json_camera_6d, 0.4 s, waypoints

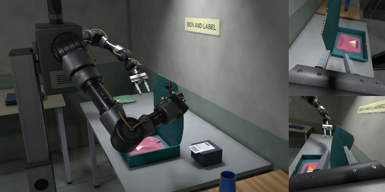R 114 4 1404, -8 -20 98, 87 -48 -3, 44. L -1 -25 1786, 38 82 -43, -91 26 -32, 44. Base. Camera 781, -4 -95 -30
{"right": {"position": [0.114, 0.004, 1.404], "rotation": [-0.478, -0.851, -0.217, 0.875, -0.484, -0.028], "gripper": 0.044}, "left": {"position": [-0.001, -0.025, 1.786], "rotation": [0.148, -0.513, -0.845, -0.911, 0.261, -0.318], "gripper": 0.044}, "base": [0.000, 0.000, 0.000]}

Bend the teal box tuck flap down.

{"right": {"position": [0.132, -0.008, 1.403], "rotation": [-0.295, -0.910, -0.293, 0.930, -0.343, 0.129], "gripper": 0.044}, "left": {"position": [0.014, -0.036, 1.791], "rotation": [0.147, -0.591, -0.793, -0.920, 0.212, -0.329], "gripper": 0.044}, "base": [0.000, 0.000, 0.000]}
